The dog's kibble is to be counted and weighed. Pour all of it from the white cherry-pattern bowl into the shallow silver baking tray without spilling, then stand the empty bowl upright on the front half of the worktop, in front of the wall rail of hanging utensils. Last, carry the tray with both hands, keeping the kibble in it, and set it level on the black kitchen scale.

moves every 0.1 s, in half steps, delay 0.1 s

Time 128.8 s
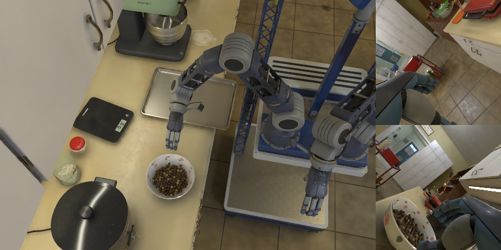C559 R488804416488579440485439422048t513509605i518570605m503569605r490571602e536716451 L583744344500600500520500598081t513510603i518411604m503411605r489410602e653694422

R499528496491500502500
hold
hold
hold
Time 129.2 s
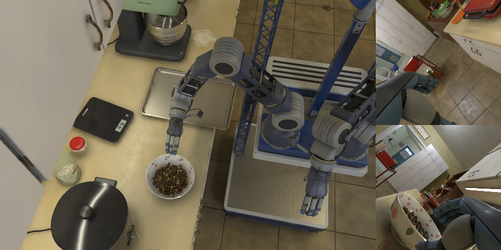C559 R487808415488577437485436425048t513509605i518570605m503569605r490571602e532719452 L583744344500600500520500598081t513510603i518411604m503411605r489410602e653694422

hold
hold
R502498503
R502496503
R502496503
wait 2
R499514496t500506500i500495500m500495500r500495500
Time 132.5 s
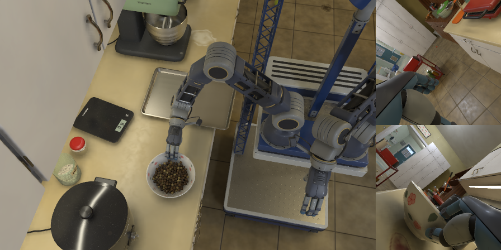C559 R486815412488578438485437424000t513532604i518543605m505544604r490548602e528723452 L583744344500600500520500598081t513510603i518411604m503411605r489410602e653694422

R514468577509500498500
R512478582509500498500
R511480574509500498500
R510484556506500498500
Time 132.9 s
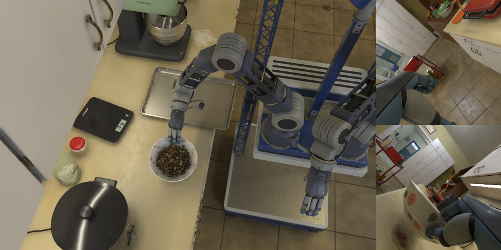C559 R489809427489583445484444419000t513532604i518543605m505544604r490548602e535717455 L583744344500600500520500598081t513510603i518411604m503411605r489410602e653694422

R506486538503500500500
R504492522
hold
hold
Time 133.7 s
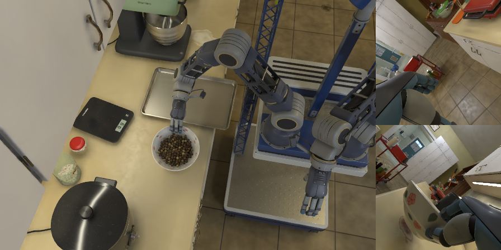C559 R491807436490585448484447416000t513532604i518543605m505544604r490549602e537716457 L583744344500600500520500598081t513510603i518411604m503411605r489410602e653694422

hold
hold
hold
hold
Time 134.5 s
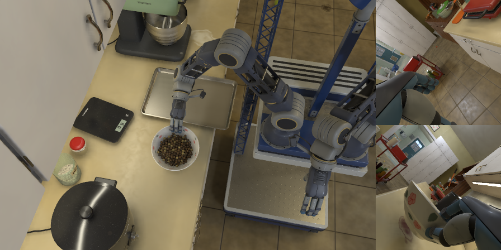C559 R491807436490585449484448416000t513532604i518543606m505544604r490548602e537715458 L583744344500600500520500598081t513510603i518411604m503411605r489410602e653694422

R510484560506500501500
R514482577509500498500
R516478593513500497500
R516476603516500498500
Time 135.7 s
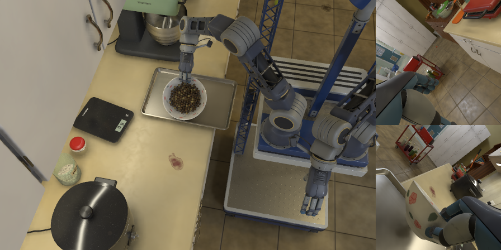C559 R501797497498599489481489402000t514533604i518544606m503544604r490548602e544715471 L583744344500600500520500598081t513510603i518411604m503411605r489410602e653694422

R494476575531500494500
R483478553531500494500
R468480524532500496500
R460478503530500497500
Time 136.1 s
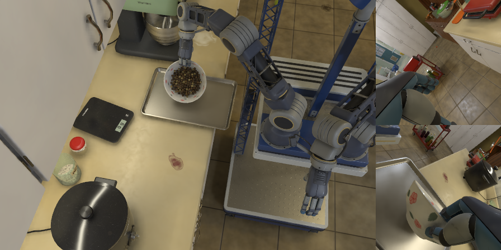C559 R499793513503599514481514403000t514533604i518544606m503544604r490548602e542715469 L583744345500600500520500598081t513510603i518411604m503411605r489410602e653694422

R457478490528500497500
R460480490526502495500e483500455
R464480492526500495500e484502457
R465480494526500495500e488502464
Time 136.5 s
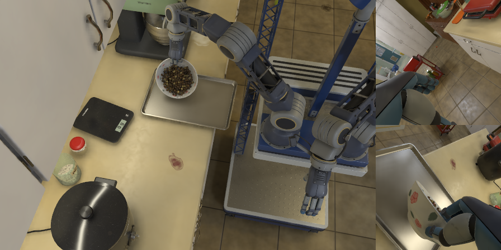C559 R490789512507593536482536409000t514533604i518544606m503544604r490548601e538715460 L583744344500600500520500598081t513510603i518411604m503411605r489410602e653694422

R466480501525500496500e487506473
R466482511523500497500t505533480i497477487r500497499e483512481
R471484527520500497500e479518496
R477484543518500497500
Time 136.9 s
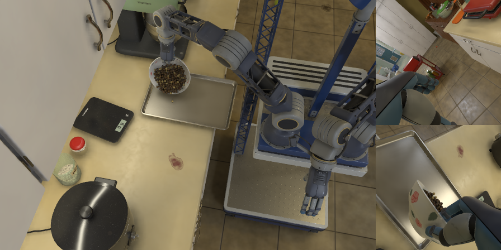C559 R482785514510584553484554417000t514534604i518544606m503544605r490548601e534718456 L583744344500600500520500598081t513510603i518411604m503411605r489410602e653694422

R496486551518500497500
R520486550516500498500
R541486537516500498500t505532481i497476487
R553488523516500498500
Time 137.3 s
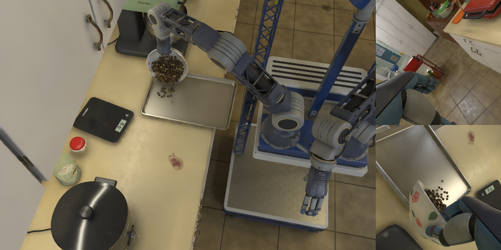C559 R482783523513577562485564424000t514534604i518545606m503544605r490547602e533719458 L583744344500600500520500598081t513510603i518411604m503411605r489410602e653694422

R558490506514498499500
R562490496513500497500
R562490488512500499500
R561492484512500499500
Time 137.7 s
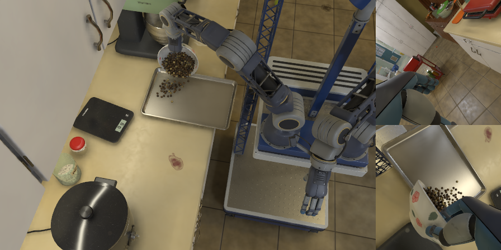C559 R496781525514568572487573433000t514534604i518545606m503545605r490547602e543710450 L583744344500600500520500598081t513510603i518411604m503411605r489410602e653694422

R559494482510500497500
R558494481510500497500
R559492478510500497500t504531482i497475487r500496499
R556494475509500498500e551474468
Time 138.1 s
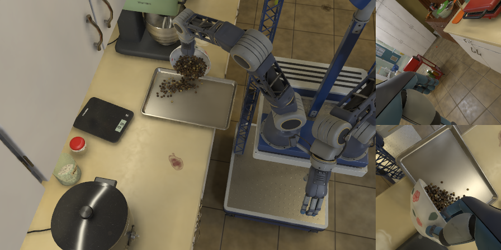C559 R507780522515562577488578439000t514534604i518545606m503545605r490547602e551705445 L583744344500600500520500598081t513510603i518411604m503411605r489410602e653694422

R555494473509500498500e554476472
R555494470510502497500e563476480
R553494467512502499500e569476488
R549496462512500499500e573478497
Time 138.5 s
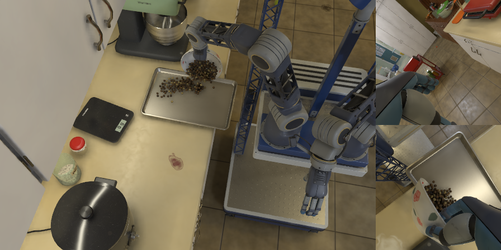C559 R519779515516556581489583445000t514534604i518545606m503544605r490547602e563699440 L583744344500600500520500598081t513510603i518411604m503411605r489410602e653694422

R542496456510500497500e576480510
R532496450510500497500e575484526
R522496446510500497500e565490533
R512498443510502497500
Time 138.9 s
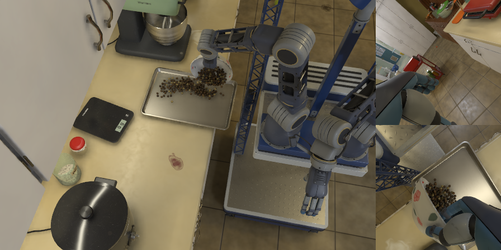C559 R528779505516549586491587452000t514534604i518545606m503544604r490547602e580694442 L583744344500600500520500598081t513510603i518411604m503411605r489410602e653694422

R501498442512502499500
R489496443512500499500
R477496447510500497500
R465498451510500497500
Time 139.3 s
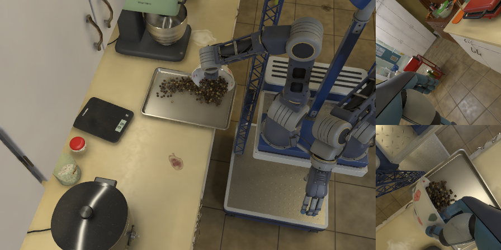C559 R528778493517541590492591460000t514534604i518544606m503544604r490546602e586694445 L583744344500600500520500598081t513510603i518411604m503411605r489410602e653694422

R455498461512500499500
R450498470512500499500
R444500480512500499500t503531482i497475486
R442500486513500497500
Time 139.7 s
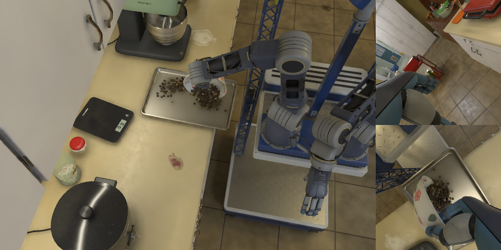C559 R518778484518533593494595468000t514534604i518544606m503544604r490546602e575696432 L583744344500600500520500598081t513510603i518411604m503411605r489410602e653694422

R441500492514500499500
R440500493514500499500
R441500495516500498500
R442500499518500497500
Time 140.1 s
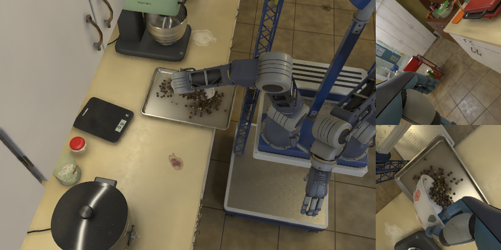C559 R505778481519523596495597478000t514534604i518544606m503544604r490546602e561703420 L583744344500600500520500598081t513510603i518411604m503411605r489410602e653694422

R441502502516500498500
R440504503516498498500
R441504505518498497500
R443504508519500495500
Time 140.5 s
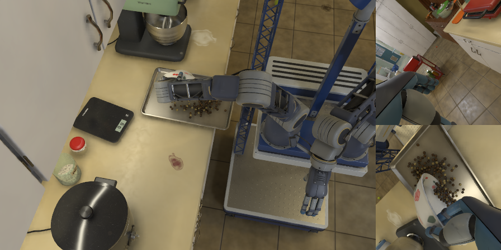C559 R489779481519508598498600492000t514533604i518544606m503544604r490546601e544715411 L583744344500600500520500598081t513510603i518411604m503411605r489410602e653694422

R449506509520500497500
R456508506523500497500
R465510504525498496500
R471512505526498495500
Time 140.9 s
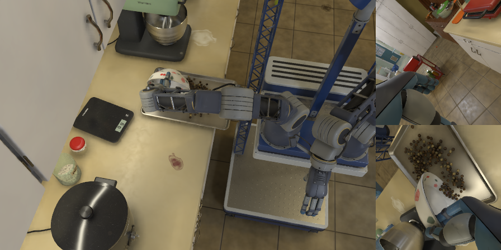C559 R478781482519492598501600508000t513533604i518543606m503543604r490546601e533727406 L583744344500600500520500598081t513510603i518411604m503411605r489410602e653694422

R476512508528500497500m501494497
R481514512528500497500
R488514514526500495500
R494514515525500496500
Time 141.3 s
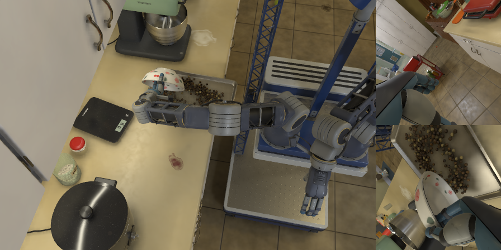C559 R474783483519474595505597525000t513533604i518543606m504543604r490546601e528736403 L583744344500600500520500598081t513510603i518411604m503411605r489410602e653694422

R497512512520500497500
R499506508515500496500
R500502507
hold
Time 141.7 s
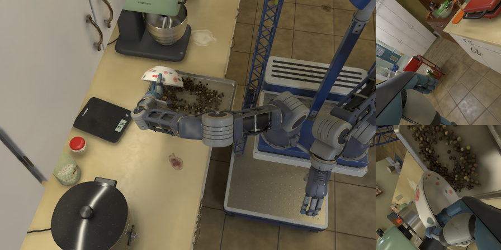C559 R472786486518460590508591540000t513533604i518543606m504543604r490546601e523746400 L583744344500600500520500598081t513510603i518411604m503411605r489410602e653694422

hold
Rt503533481m499495498
R503496500
R500494497496500501500
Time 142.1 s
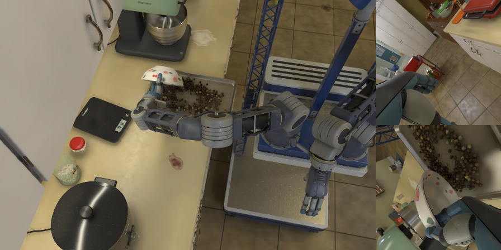C559 R472786486518460590508591540000t513533604i518543606m504544604r490546601e523746400 L583744344500600500520500598081t513510603i518411604m503411605r489410602e653694422

R500490493487500503500
R499484488476500505500
R498480484470500507500
R497478480466500505500
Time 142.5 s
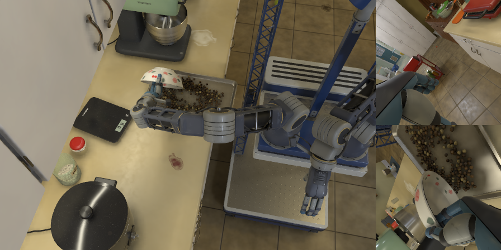C559 R471784483518473594505596527000t513533604i518543606m503544604r490546601e526737404 L583744344500600500520500598081t513510603i518411604m503411605r489410602e653694422

R497476480465500507500
R495476481465500507500
R495478481465500507500
R497480480465500507500
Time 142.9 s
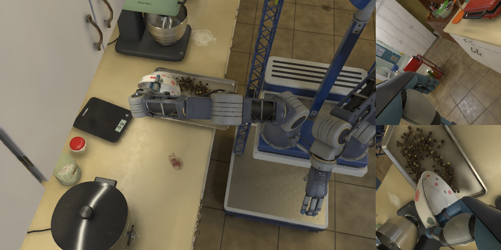C559 R470781479519496598501600504000t513533604i518543606m503544604r490546601e530728410 L583744344500600500520500598081t513510603i518411604m503411605r489410602e653694422

R496480478465500507500
R496484478464500505500
R495486476462500506500
R495488474463500508500
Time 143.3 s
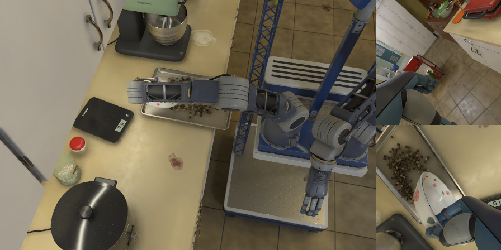C559 R469779473518528594495596473000t513533604i518543606m503544604r490546601e535719420 L583744344500600500520500598081t513510603i518411604m503411605r489410602e653694422

R495492474465500507500
R494494472464500505500
R493496470462500506500
R493500468463500508500
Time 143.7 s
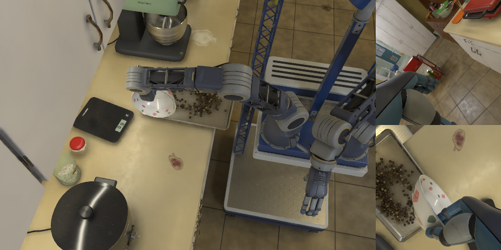C559 R467778466516554583490584447000t513533604i518543606m503544604r490546602e537716427 L583744344500600500520500598081t513510603i518411604m503411605r489410602e653694422

R495502466463500508500
R493504465462500506500
R493506465464500505500
R492508463465500507500
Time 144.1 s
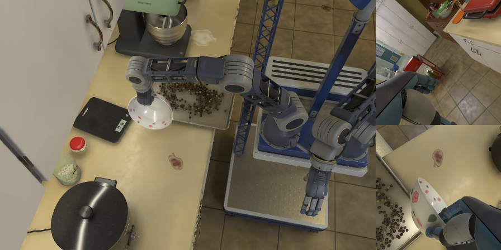C559 R465780457513575565486566426000t513533604i518543606m503544605r490547602e537714432 L583744344500600500520500598081t513510603i518411604m503411605r489410602e653694422

R492510463463500508500
R492510463462500506500
R492512463462500506500
R492514463462500506500
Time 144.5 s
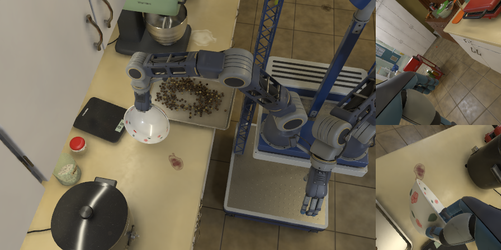C559 R462784448508591542483542411000t513533604i518543606m503544605r490547602e537714437 L583744344500600500520500598081t513510603i518411604m503411605r489410602e653694422

R493516465463500508500
R493520465463500508500
R492520466462500506500
R493524468460500508500
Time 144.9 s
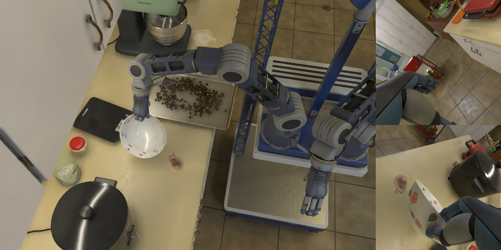C559 R460789439503599515481516403000t513533604i518543606m503544605r490547602e535715442 L583744344500600500520500598081t513510603i518411604m503411605r489410602e653694422

R493526468462500509500
R493530468463500508500e480520520
R493534468462500506500e476524521
R495538466462500506500
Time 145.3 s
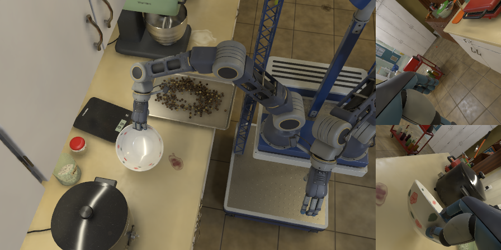C559 R457796430497599488481487403000t513533604i518543606m503544605r490547602e531719447 L583744344500600500520500598081t513510603i518411604m503411605r489410602e653694422

R494540469462500509500
R494540469462500509500
R494542469462500506500
R494544469463500508500
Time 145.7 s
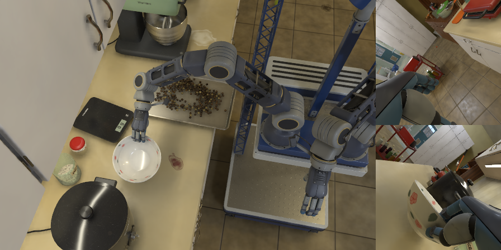C559 R456804423492593464483463409000t513533604i518543606m503544605r490547602e526725452 L583744344500600500520500598081t513510603i518411604m503411605r489410602e653694422

R495544474468500507500
R498542484478500504500
R501538494488500501500
R502532499494500502500
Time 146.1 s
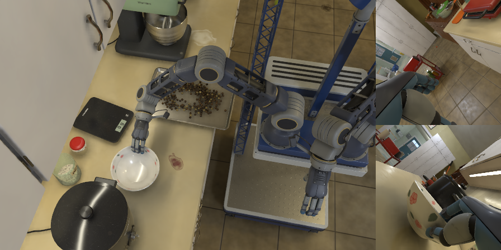C559 R454816416488582444485443419000t513533604i518543606m503544605r489547602e518737458 L583744344500600500520500598081t513510603i518411604m503411605r489410602e653694422

R501524502
R502512503
R502502503497500500500
hold
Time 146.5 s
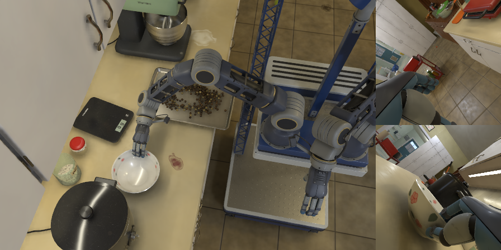C559 R454820416487581443485442420000t513533604i518543606m503544605r490547602e517740459 L583744344500600500520500598081t513510603i518411604m503411605r489410602e653694422

hold
R501498502t503525488i498481491m501495498
Rt501509497i499493497m500498499r500499500
Rt500499500i500501500m500501500r500501500
Rt500497500i500503500m500503500r500503500
Rt500495500i500505500m500505500r500504500
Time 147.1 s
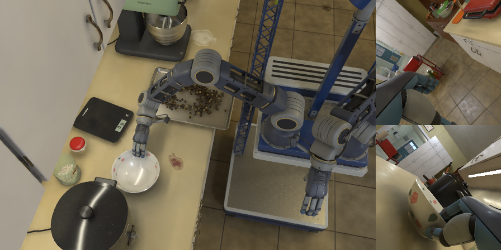C559 R454820416487581442485441421002t513531605i518545606m503546605r489549602e517740459 L583744344500600500520500598081t513510603i518411604m503411605r489410602e653694422

Rt500485499i500517499m500514500r500512500
Rr500509500
Rt500491500i500511499m500510500r500508500
Ri500503500
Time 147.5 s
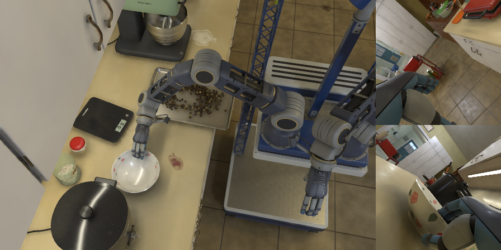C559 R454820416487581442485441421029t513518604i518560605m503559605r489559602e517740459 L583744344500600500520500598081t513510603i518411604m503411605r489410602e653694422

hold
Rt500501500
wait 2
R503480508 L490504503500506500500t500489501i500512501m500512500r500512500
R504460515 L476510505500514500500
